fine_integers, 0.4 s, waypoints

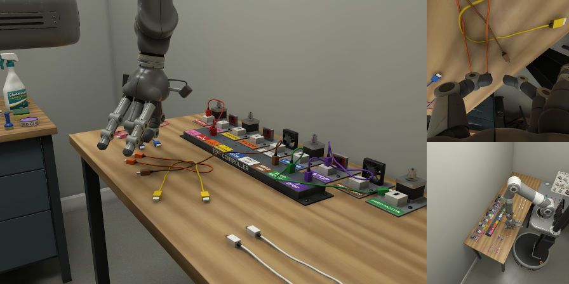R 343 97 71, -17 4 -99, -82 -56 12, 19, tips 0 -23 158, 30 125 157, 0 20 160, -30 124 157. Base. Camera -84 -749 378, 57 76 -31, 80 -60 -1
34255,9712,7093,27277,-14445,-2550,1947,0,-2278,15807,3034,12470,15697,0,1999,16022,-3034,12443,15698,0,0,0

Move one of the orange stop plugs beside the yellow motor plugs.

33237,15243,8236,27607,-16554,-2402,1920,0,-2282,15764,3034,12492,15617,0,2027,16061,-3034,12485,15746,2,-1,3
